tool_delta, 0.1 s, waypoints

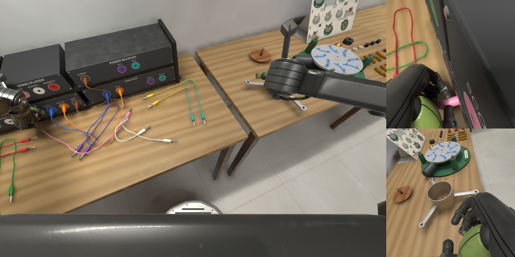R 244 370 433, -23 67 71, 97 17 16, 14, tips 17 27 106, 17 68 108, 6 44 74, -10 40 66, -22 39 59. L -666 584 422, 8 85 52, 86 -32 40, 0, tips 14 -37 104, 18 -58 107, 6 -45 62, -10 -43 56, -22 -42 51. Base. Head 0 58. Camera 639, 0 85 53, 100 0 0

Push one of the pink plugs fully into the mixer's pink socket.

R500500501500500500501t500500500i500500500m500500500r500500500l500500499 L504501502509500506501t507474480i508531474m500500499r500500500l501500500 B500500500 E502497
